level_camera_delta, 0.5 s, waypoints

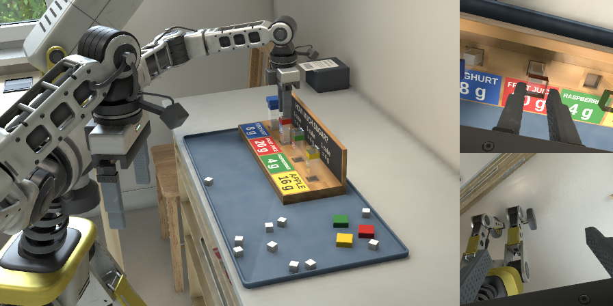R -164 447 777, 0 100 0, -16 0 -99, 110. L 105 647 1534, 0 100 0, 23 0 -97, 25. Base. Camera 1624, -3 45 89, 100 6 0

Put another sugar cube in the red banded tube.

L499489490500500500507 B500500500
